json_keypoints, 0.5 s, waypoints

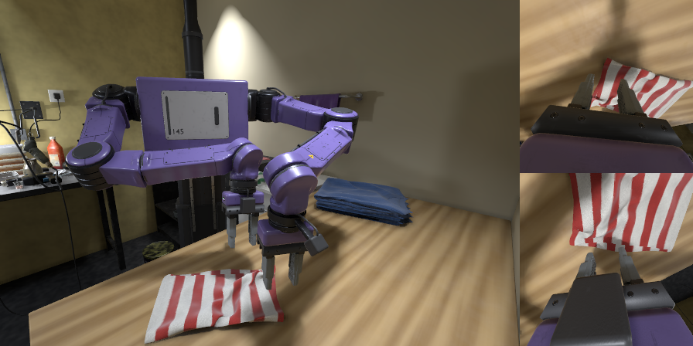R 410 96 915, 18 -6 -98, 14 -99 9, 44. L 553 150 908, -5 -3 -100, 3 -100 3, 44. Base. Camera 929 16 1230, -94 23 -26, 23 97 1
{"right": {"points": [389.2, 103.8, 1033.0, 405.6, 127.7, 912.3, 414.8, 64.8, 918.0]}, "left": {"points": [558.3, 154.3, 1027.4, 553.6, 118.2, 908.7, 551.6, 182.3, 906.6]}, "base": [0.0, 0.0, 0.000]}

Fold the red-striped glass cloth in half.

{"right": {"points": [420.1, 178.5, 999.5, 444.3, 198.6, 879.3, 434.9, 135.5, 883.9]}, "left": {"points": [564.3, 155.2, 1000.7, 550.2, 116.7, 883.4, 559.4, 180.0, 879.1]}, "base": [0.1, 0.0, 0.000]}
